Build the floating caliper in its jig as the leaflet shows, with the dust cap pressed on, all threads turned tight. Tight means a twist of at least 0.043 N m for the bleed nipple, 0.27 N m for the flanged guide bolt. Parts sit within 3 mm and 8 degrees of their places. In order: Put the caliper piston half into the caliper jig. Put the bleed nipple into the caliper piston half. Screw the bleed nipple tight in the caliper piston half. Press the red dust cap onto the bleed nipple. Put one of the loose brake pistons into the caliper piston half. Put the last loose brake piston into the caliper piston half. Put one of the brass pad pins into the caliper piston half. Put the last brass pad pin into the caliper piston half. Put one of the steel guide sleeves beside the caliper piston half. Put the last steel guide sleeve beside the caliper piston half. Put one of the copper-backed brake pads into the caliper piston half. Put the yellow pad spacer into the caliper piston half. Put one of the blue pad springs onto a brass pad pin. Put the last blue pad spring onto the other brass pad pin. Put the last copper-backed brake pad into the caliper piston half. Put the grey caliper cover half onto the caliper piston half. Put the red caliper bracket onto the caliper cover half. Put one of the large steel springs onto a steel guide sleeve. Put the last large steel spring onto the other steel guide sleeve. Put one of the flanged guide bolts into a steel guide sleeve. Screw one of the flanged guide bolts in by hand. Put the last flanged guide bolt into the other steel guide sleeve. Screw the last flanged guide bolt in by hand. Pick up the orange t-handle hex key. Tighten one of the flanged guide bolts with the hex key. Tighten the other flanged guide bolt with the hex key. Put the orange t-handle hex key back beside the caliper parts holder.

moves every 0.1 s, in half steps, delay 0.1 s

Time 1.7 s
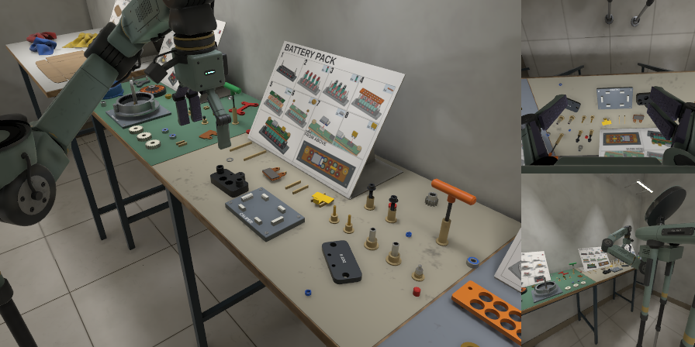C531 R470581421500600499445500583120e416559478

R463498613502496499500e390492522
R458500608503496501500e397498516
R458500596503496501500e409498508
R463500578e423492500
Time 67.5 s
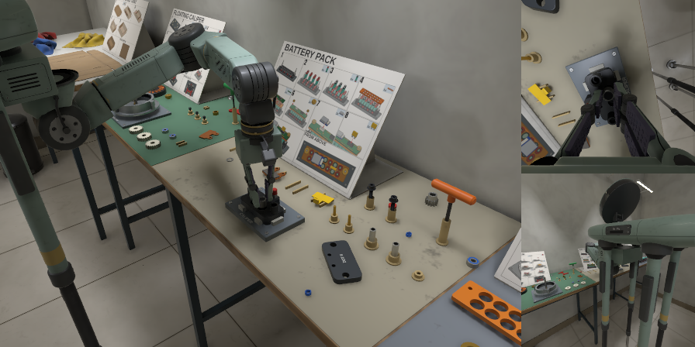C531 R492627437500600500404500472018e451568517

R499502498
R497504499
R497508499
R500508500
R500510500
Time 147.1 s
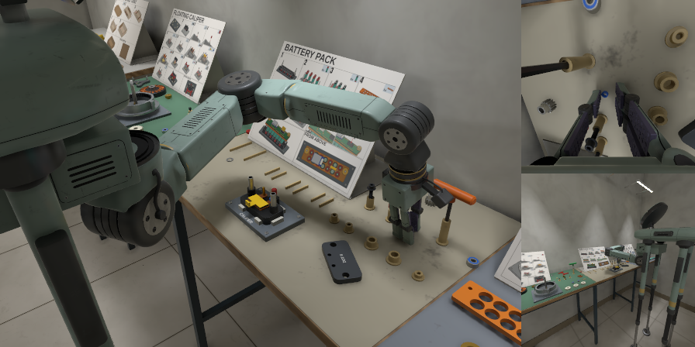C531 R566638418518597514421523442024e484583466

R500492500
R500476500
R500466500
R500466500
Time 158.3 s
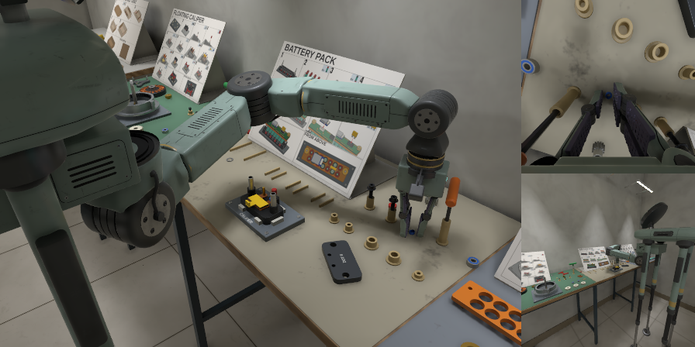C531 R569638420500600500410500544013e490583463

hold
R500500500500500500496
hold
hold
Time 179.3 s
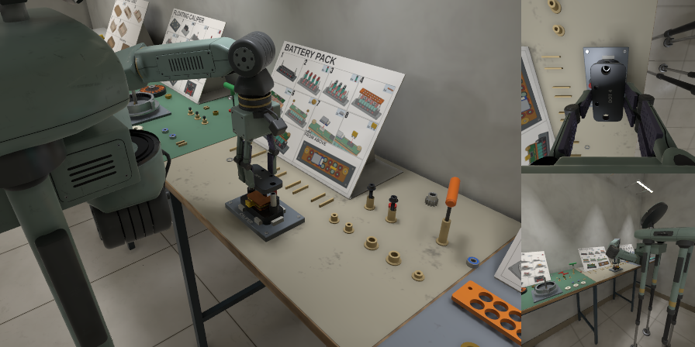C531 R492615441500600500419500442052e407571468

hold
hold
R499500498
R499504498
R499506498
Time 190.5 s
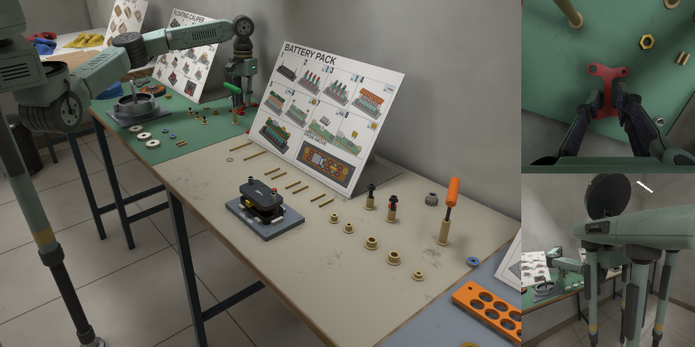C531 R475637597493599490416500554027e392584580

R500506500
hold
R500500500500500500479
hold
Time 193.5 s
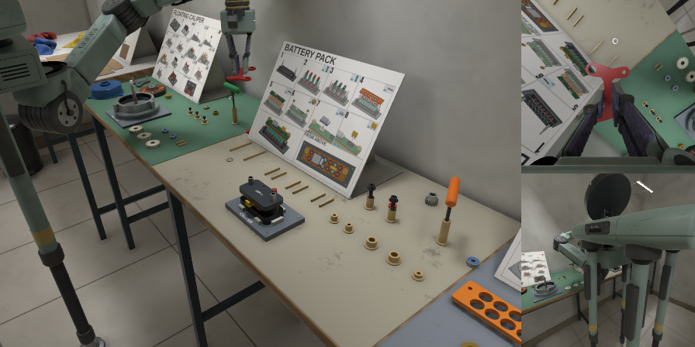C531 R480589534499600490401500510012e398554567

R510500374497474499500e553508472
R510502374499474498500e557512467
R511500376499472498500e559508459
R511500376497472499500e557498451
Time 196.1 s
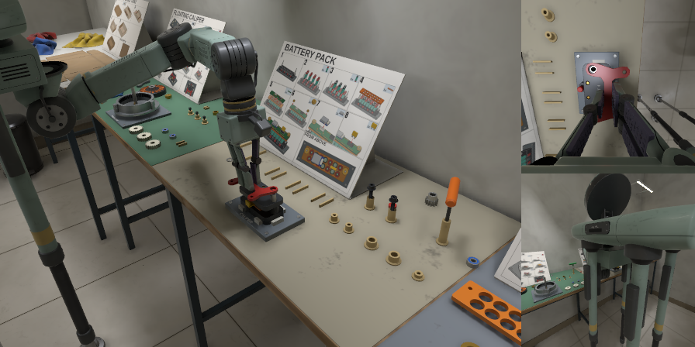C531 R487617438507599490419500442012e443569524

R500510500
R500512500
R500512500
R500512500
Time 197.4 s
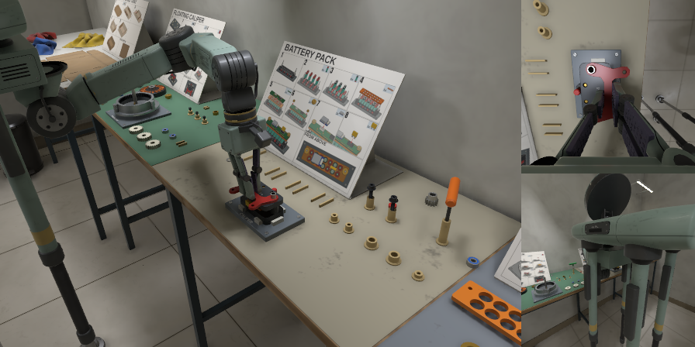C531 R487623438507599490419500442013e443571525

hold
hold
hold
R500480500
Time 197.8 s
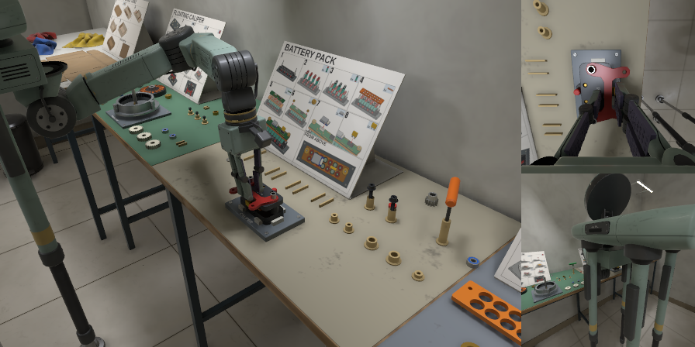C531 R487623438507599490419500442022e443571525

R499456503
R497426511501500502500
R496410528501500502510
R491416559503500501500
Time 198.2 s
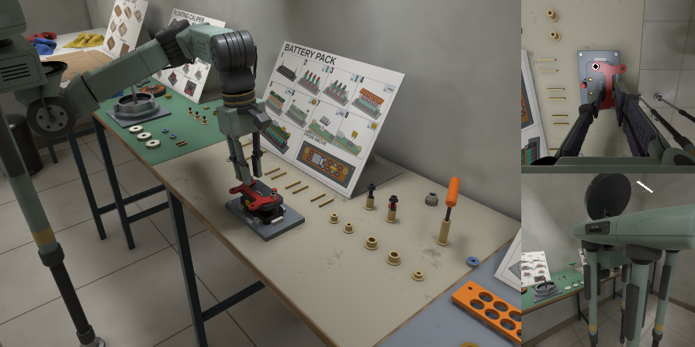C531 R487611440507599491419500442022e442567524

R487438590504500502500
R485466610505500504500
R484488620505500504500
R483498623506500506500
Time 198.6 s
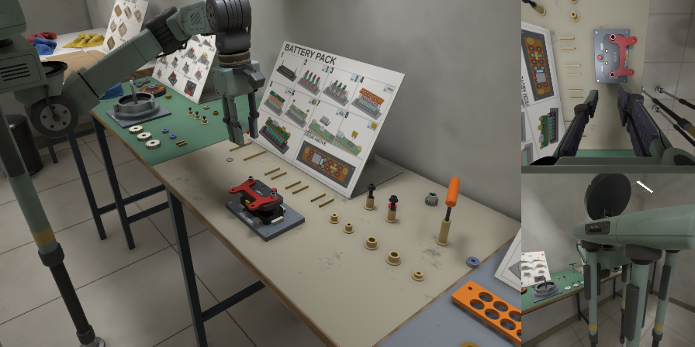C531 R484600459506600493419500442032e435561535

R482500625506500506500
R481502624506500506500
R481502624507500503500
R483502623507500503500e447518563
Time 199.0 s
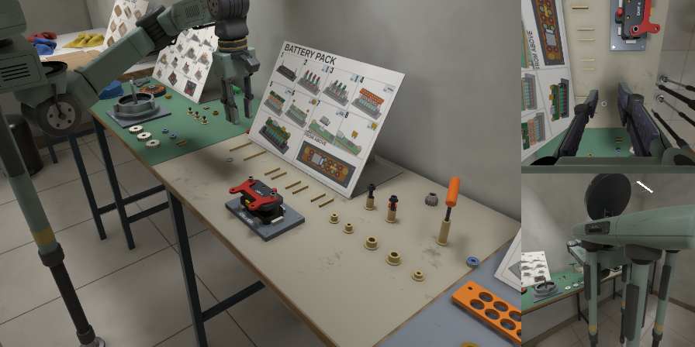C531 R480599486502600497419500442032e424562552

R482502625505500504500
R483502623506500506500
R482502625508500505500
R482500625508500505500e433488536
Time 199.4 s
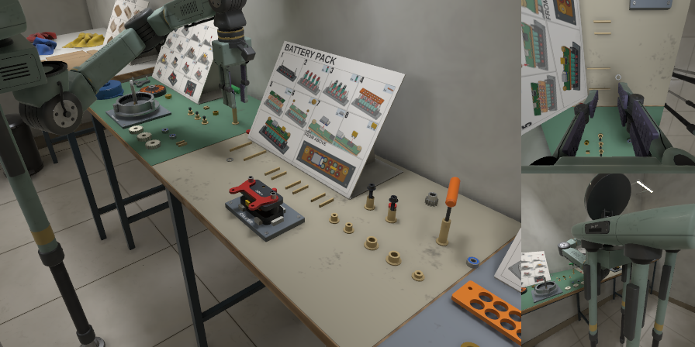C531 R477599512500600500419500442032e411566565

R482500625e432480530
R483498623505500504500
R483500623505500504500
R484502624507500503500
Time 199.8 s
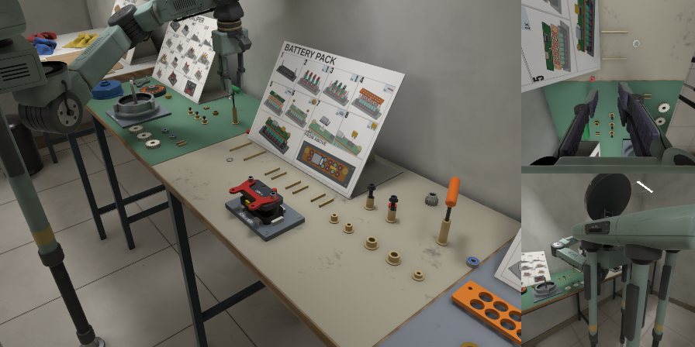C531 R473599539497600504418500442032e398564572

R482502621508500505500
R482500621508500505500e460484508
R483500623507500503500e462476502
R483498623507500503500e472488503
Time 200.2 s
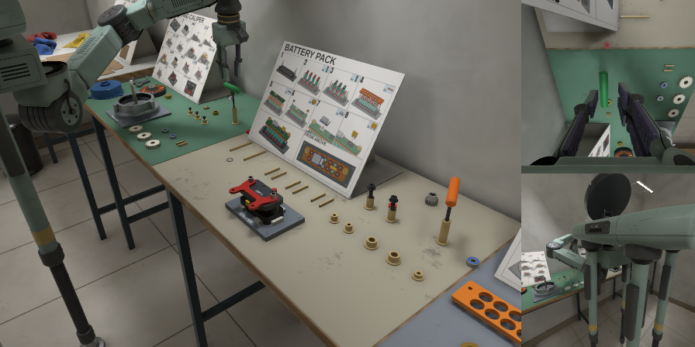C531 R469600566494600507418499442032e388565576

R483500623507500503500
R484502620507500503500
R484506620507500503500
R485516614507500503500
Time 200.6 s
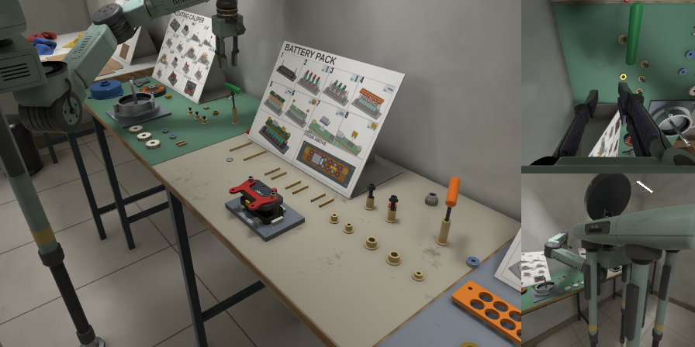C531 R465600592492599511418499442032e384564577

R487530606507500503500
R489546591
R492560572505500501500
R494574555
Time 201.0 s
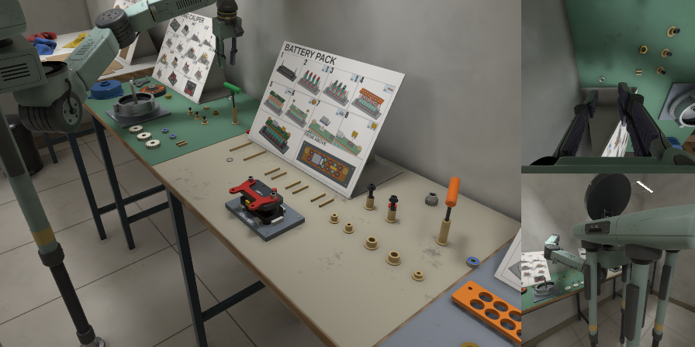C531 R462607614490599513418499442032e385567578

R498580536
R499580522503500501500
R500572512
R500554504
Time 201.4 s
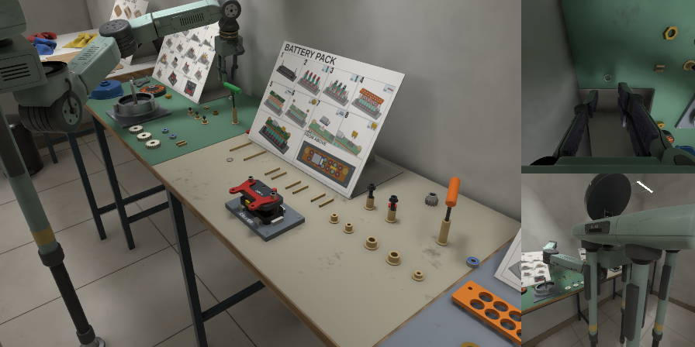C531 R461624621488598515418499442032e384575581

R500538500
R502518499
hold
hold
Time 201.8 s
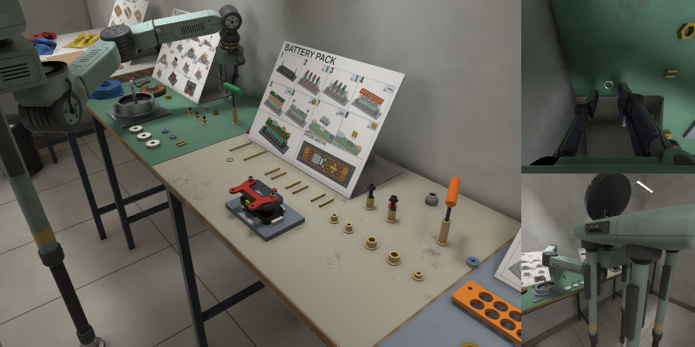C531 R462630621489598516419500442032e383579582

hold
R502516496
R503532493
R502538496
R502532499
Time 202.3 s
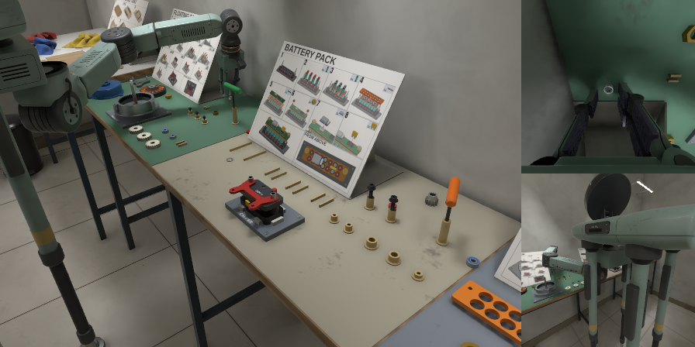C531 R462635621489598516418500442032e383581582

R499518498
hold
R500500500
R501500502500500500479
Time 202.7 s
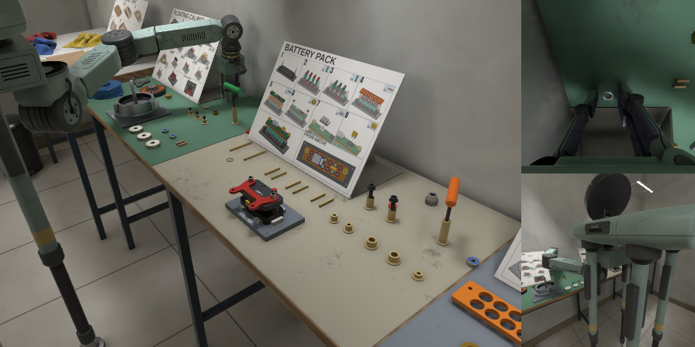C531 R462638620489598516418500442032e383583583

hold
hold
hold
hold
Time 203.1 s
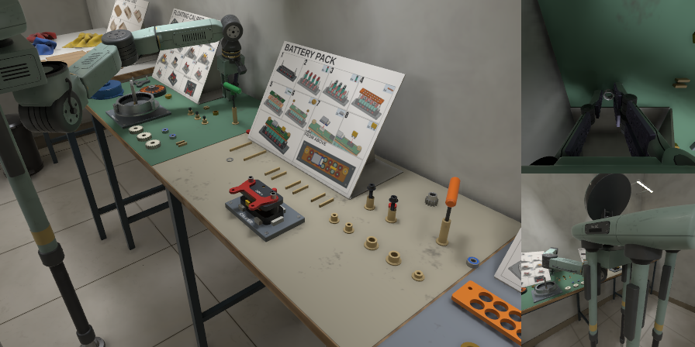C531 R462638621489598516418500442017e383583583

hold
hold
R500500500500500500493
hold
hold
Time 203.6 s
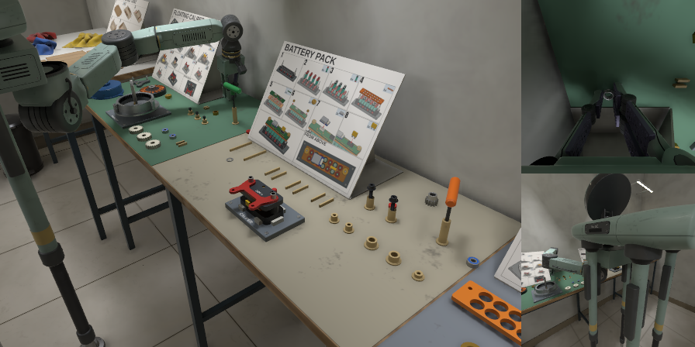C531 R462638621489598516418500442016e383583583

hold
hold
R501480497
R501454497
R502424492
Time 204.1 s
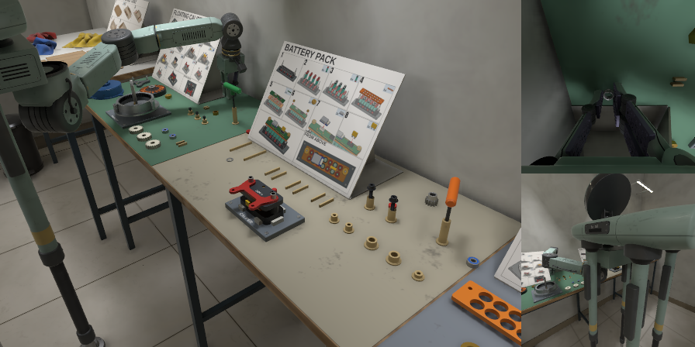C531 R462635620489598516418500442016e383582583

R503402482
R508390463
R510396447
R515410425
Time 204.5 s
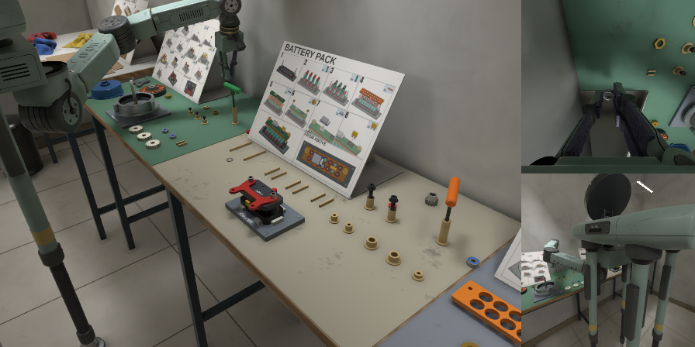C531 R463614615489598516418500442016e384572580

R520428406
R522452393
R524470382
R524486378
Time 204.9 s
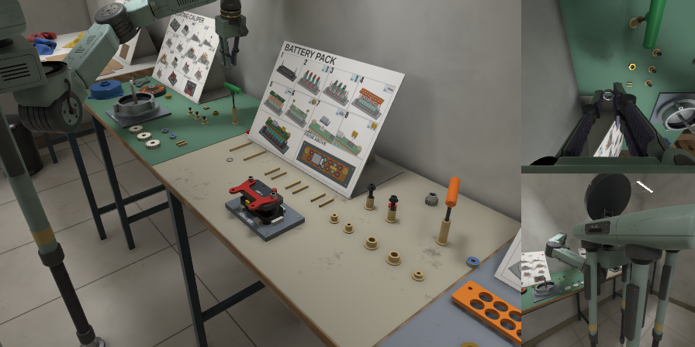C531 R467600594489598516418500442016e387563576

R526496377
R526500377
R525502375497498499500
R525502375
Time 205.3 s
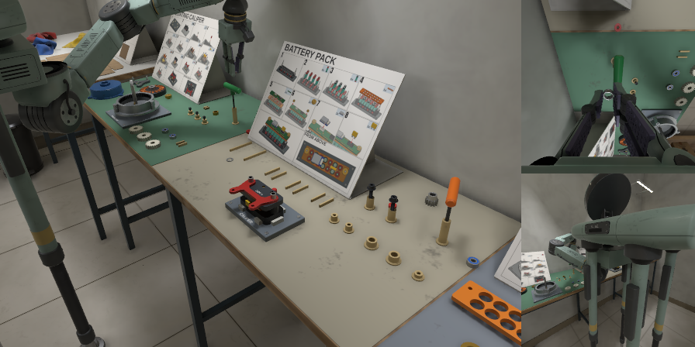C531 R472599568489598516418500442016e392560573

R525502375
R526500377e557498470
R525500379
R525502379
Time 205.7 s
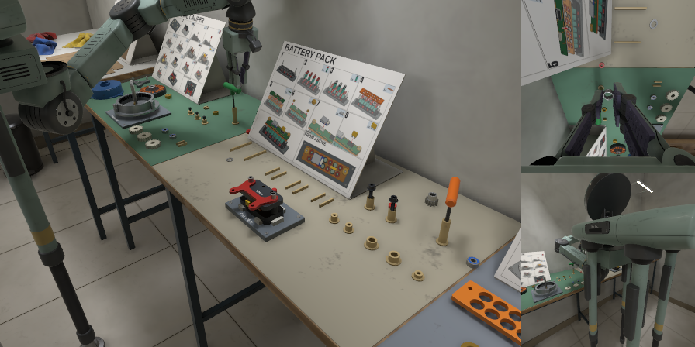C531 R478599541489598516419500442016e402558567

R526502377
R525500375
R524500382
R525500379
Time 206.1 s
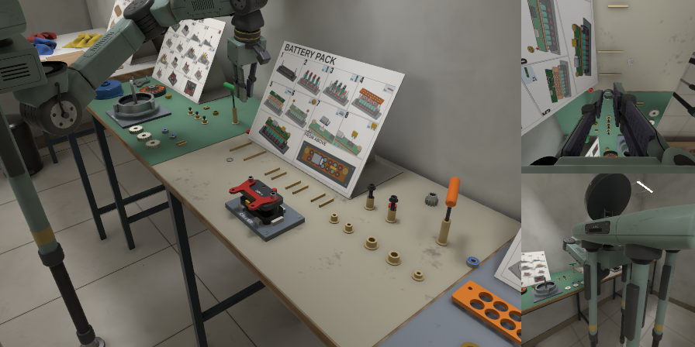C531 R483599515489598516419500441016e415557557

R525500379
R524500378
R525500375
R525500379
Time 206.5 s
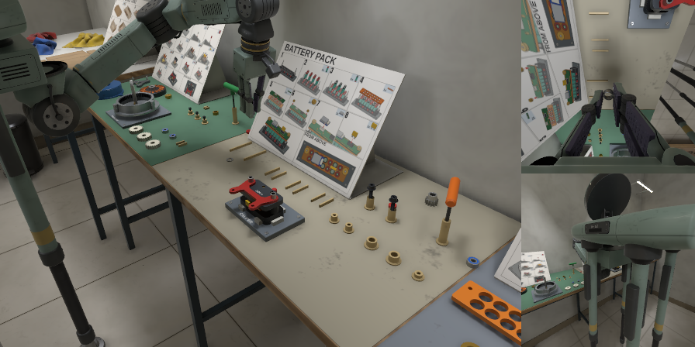C531 R488599488488598516419500441016e428556541

R525500379
R526500377
R525502379
R525502379
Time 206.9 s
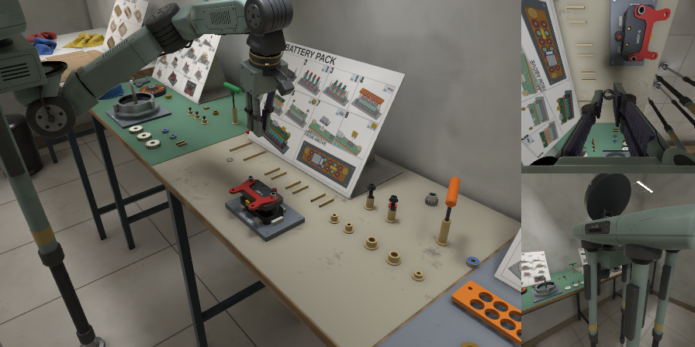C531 R493599462488598516419500441016e439557520

R523506381
R521522396
R520542413
R514562442
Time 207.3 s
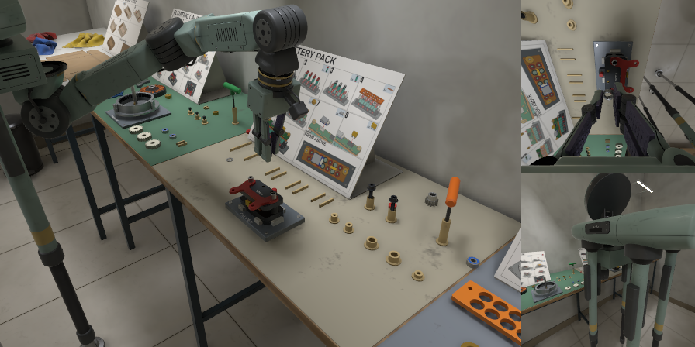C531 R498602438488598516419500441016e444561496

R509570469
R505556490
R502538499
R501520502
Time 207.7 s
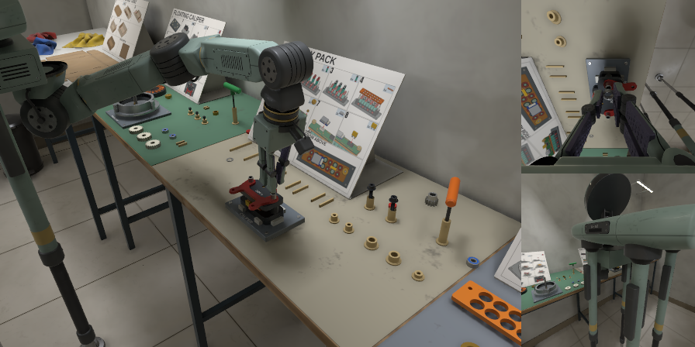C531 R499615432489598516419500442016e447567489

hold
R500500500
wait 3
R500502500
R498504501
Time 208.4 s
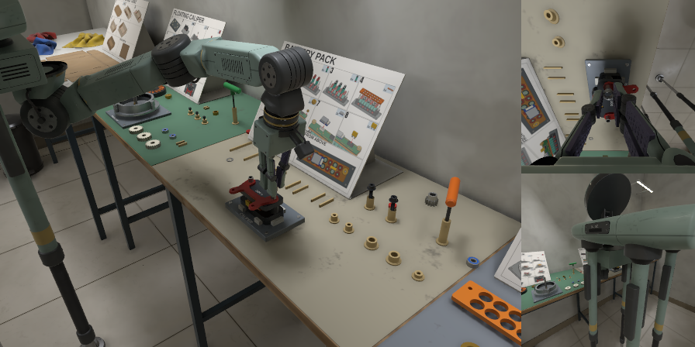C531 R499616432489598515419500441016e447568490

R498508501
R498510501
R500512500
R500512500
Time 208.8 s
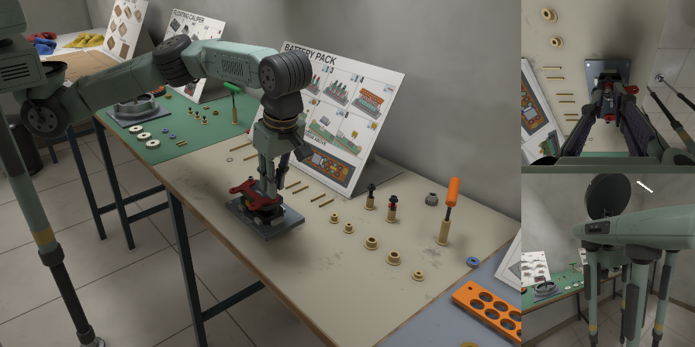C531 R499618432489598515419500441016e447569491

R500512500
R500510500
R500508500
hold
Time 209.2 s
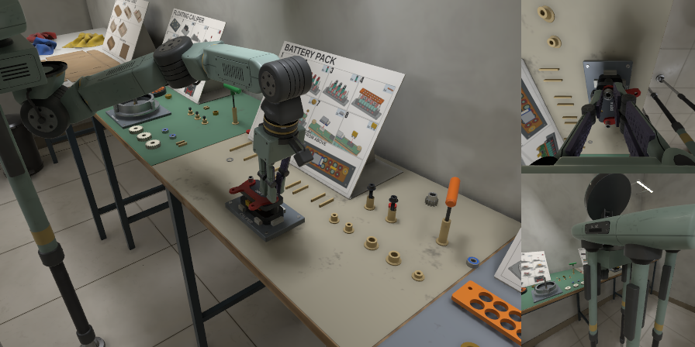C531 R499620432489598515419500441016e448570491

R500502500
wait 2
R500500500500498500510
R500500500500498500507
hold
